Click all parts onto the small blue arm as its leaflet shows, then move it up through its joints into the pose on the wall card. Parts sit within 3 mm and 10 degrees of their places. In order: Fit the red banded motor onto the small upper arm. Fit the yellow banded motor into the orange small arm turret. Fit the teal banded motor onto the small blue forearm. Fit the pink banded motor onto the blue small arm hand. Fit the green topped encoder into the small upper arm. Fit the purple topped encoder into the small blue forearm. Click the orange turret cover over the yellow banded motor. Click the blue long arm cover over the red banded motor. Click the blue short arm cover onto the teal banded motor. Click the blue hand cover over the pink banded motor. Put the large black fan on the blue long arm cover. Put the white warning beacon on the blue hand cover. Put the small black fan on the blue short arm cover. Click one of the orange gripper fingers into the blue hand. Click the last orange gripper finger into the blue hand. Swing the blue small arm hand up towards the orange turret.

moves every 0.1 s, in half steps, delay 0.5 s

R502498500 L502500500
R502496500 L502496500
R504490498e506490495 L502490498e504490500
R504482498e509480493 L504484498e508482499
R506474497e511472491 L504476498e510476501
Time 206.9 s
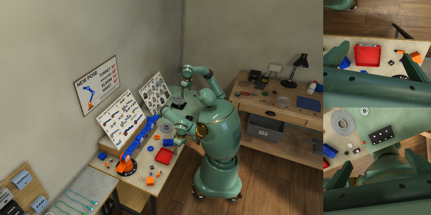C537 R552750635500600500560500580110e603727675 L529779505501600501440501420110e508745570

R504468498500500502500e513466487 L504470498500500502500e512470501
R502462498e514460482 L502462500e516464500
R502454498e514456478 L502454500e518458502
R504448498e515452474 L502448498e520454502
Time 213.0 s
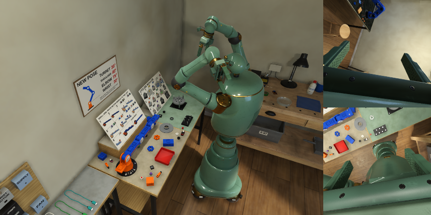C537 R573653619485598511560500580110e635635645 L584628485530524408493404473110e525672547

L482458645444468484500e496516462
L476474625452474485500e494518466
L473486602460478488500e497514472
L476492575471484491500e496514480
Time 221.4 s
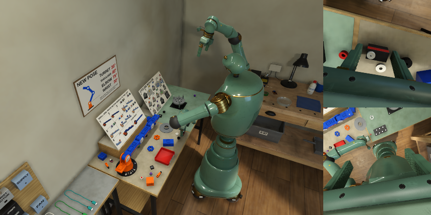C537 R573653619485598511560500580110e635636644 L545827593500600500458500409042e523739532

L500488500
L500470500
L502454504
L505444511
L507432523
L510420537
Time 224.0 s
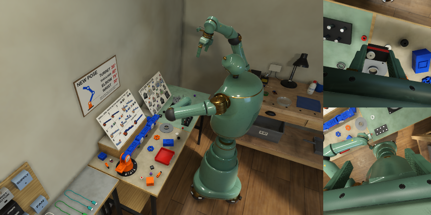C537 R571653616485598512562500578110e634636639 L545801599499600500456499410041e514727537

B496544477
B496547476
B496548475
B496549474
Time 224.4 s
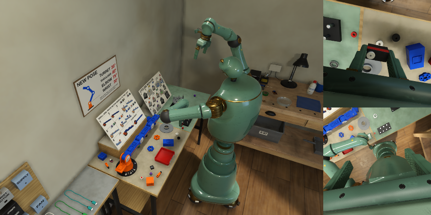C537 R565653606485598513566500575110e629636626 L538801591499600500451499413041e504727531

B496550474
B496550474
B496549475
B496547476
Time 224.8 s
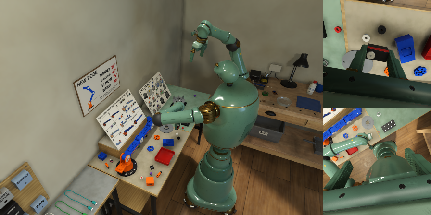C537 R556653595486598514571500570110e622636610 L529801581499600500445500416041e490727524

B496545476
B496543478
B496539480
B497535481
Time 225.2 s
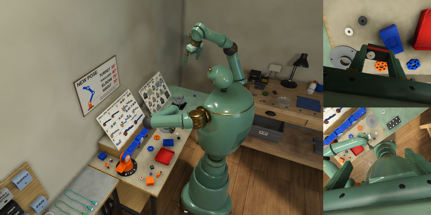C537 R546653583487598515577500564110e612636593 L517801572499600500439500421041e474727517

B497532483
B497527486
B498522489
B499517491
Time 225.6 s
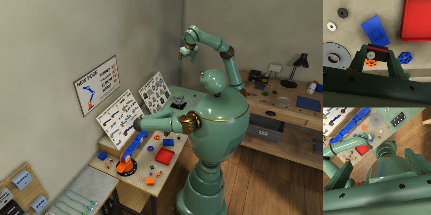C537 R536653573489598516581500559110e603636579 L507801564500600500434500425041e461727513

B499512494
B499506497
hold
hold
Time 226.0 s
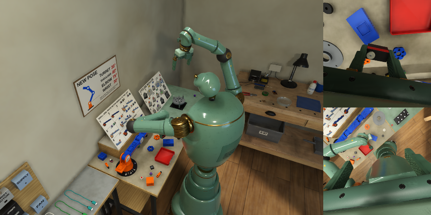C537 R530653567489598516583500555110e597636571 L500801560500600500430500428041e451727510

hold
hold
hold
hold
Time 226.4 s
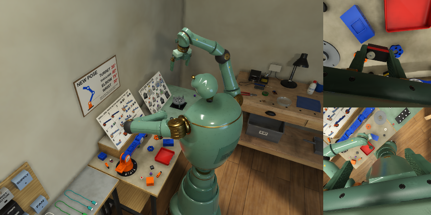C537 R528653566489598516584500554110e595636568 L498801559500600500430500429041e449727510

hold
hold
hold
L491492495500514500500
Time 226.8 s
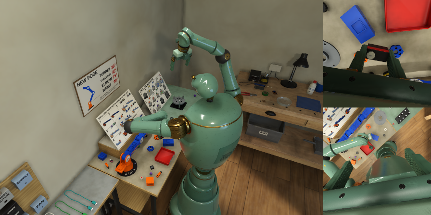C537 R528653566489598516584500554110e595636568 L498801559500600500430500429041e449727510

L483482490500530500500
L474472483500546500500
L468468479498558500500
L463466478498564500500
L461464476498568500500
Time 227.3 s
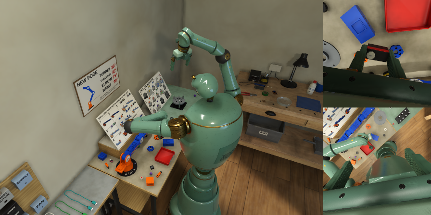C537 R528653566489598516584500554110e595636568 L498800559500600500429500430041e449726509

L459466474500570500500
L457470475498570500500
L455474473498568500500
L453480471498568500500
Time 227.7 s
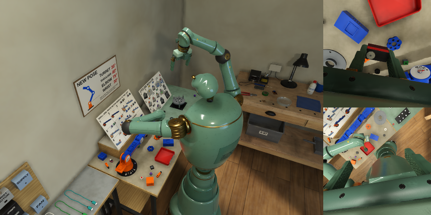C537 R528653566489598516584500554110e595636568 L492795555499600500408499461041e445722501

L453486471500570500500
L451490471500570500500
L450494469500570500500
L450498469498570500500
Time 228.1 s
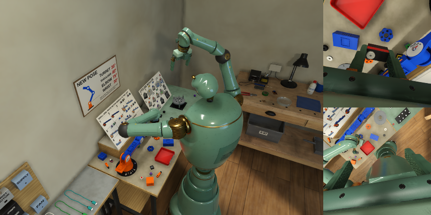C537 R528653566489598516584500554110e595636568 L482787550499600500401499512041e443718490

L450502469498570500500
L448502470500570500500
L448504470500570500500
L450506469500570500500
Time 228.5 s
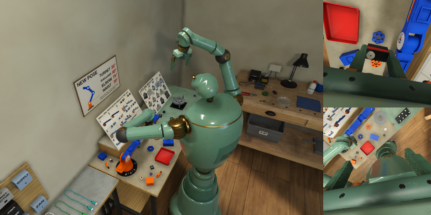C537 R528653566489598516584500554110e595636568 L472785543499600501420499560041e442716477

L451506471500570502500
L451508471500570502500
L453508471500566500500
L457508473500562500500
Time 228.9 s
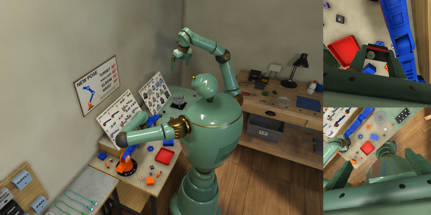C537 R528653566489598516584500554110e595636568 L460785537500600500461499592041e444716467

L468506479500548500500
L478504486500534500500
L489502493500518500500
hold
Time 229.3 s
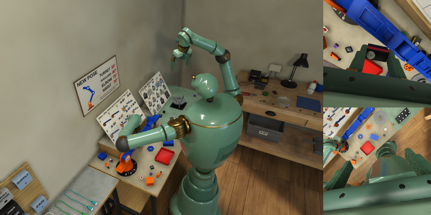C537 R528653566489598516584500554110e595636568 L449787530499600500512500599041e446715459

hold
hold
L490504499500498502500
L480510498
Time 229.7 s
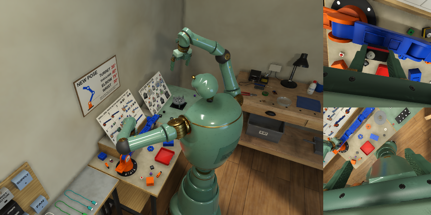C537 R528653566489598516584500554110e595636568 L443788526500600501543500590041e447714456

L484512498
L494512499
L500510500
L500508500
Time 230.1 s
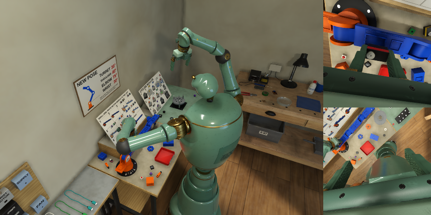C537 R528653566489598516584500554110e595636568 L442789526499600501543500590041e447714457

L502506500
L504506498
L502506498
L502506500
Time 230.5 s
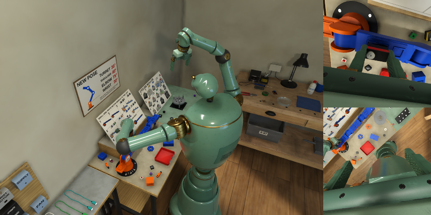C537 R528653566489598516584500554110e595636568 L439792526499600501543500590041e447715457

L502508500
L500512500
L502512500
hold
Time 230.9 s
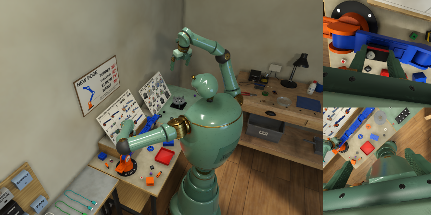C537 R528653566489598516584500554110e595636568 L439793526498600501543500590041e447715457

L502510500
L502506500
hold
hold
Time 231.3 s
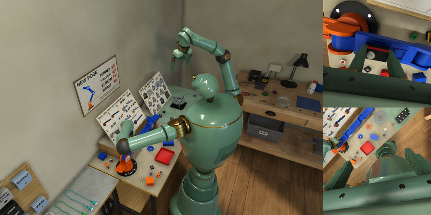C537 R528653566489598516584500554110e595636568 L439794526499600501543499590041e446715457

L502506500498500502516
hold
hold
L500500500500500500500
hold
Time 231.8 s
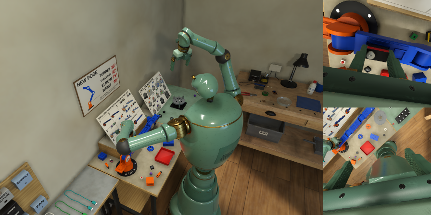C537 R528653566489598516584500554110e595636568 L439794526499600501543499590041e446715457

hold
L502496500
L502480500
L500464500
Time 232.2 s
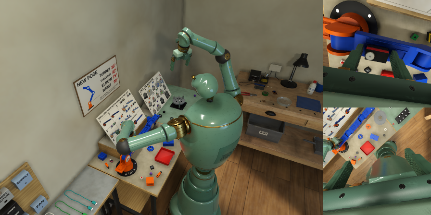C537 R528653566489598516584500554110e595636568 L439795526498600501543500590057e446716458

L500452502
L509446509500500504500
L534460532504496516500
L559478560505494530500e483506550
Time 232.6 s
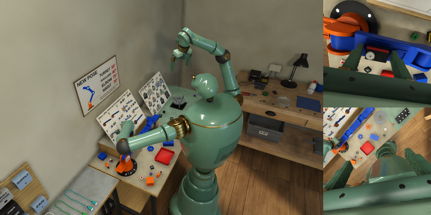C537 R528653566489598516584500554110e595636568 L440793526499600501543500590057e447715457

L569488581508492537500
L565492591511490541500
L565496593510490539500
L568494591510492539500
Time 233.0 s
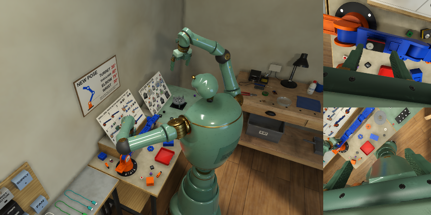C537 R528653566489598516584500554110e595636568 L443783529493600502542501591057e446714457

L579496578513492541500
L589500562515492541500
L587518555515492543500
L574542550515492543500
